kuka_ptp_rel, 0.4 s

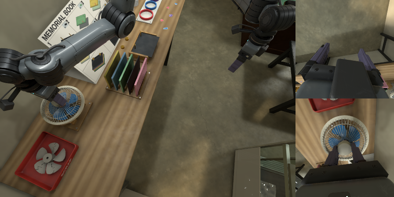R joints -11 9 88 94 45 -106 120, -54 -668 980, 0 0 -100, -95 -33 0, 42. L joints 8 -7 -37 93 -2 -103 40, 391 -35 978, 0 0 -100, 0 -100 0, 94. Torso joints 622. Base. Camera 350 -611 1490, -26 32 -91, 76 65 1

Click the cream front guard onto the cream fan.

R: PTP_REL {A1 0.52, A2 -0.07, A3 0.26, A4 -0.64, A5 0.09, A6 0.83, A7 -0.48}
R: GRIP(31.9)
L: PTP_REL {A1 0.00, A2 0.01, A3 0.02, A4 0.12, A5 -0.01, A6 -0.12, A7 -0.02}
